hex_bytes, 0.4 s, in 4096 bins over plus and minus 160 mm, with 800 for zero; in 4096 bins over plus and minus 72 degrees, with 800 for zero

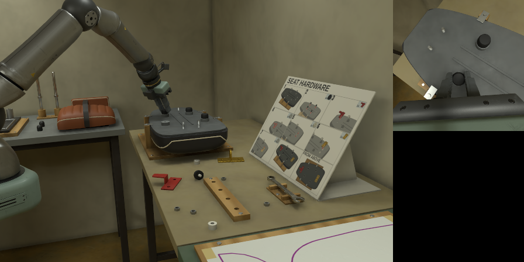R -138 285 1507, 28 88 38, 80 1 -59, 24. Base. Camera 418, -1 25 97, 100 4 0

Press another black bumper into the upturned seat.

7C4800874800800800FFF800800800
